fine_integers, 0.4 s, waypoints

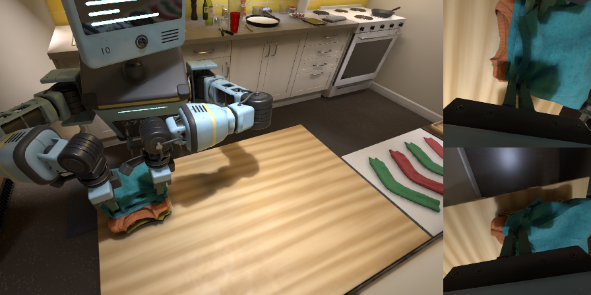R 498 -110 88, -1 3 -100, -98 -18 1, 7. L 473 20 87, 1 -11 -99, -99 -17 0, 7. Base. Camera 915 73 648, -70 22 -68, 27 96 4
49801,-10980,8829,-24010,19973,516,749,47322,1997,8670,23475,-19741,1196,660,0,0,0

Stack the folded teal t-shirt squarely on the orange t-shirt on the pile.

49854,-10998,8295,-24078,20034,638,754,47402,2010,8179,23410,-19674,1077,482,9,2,1
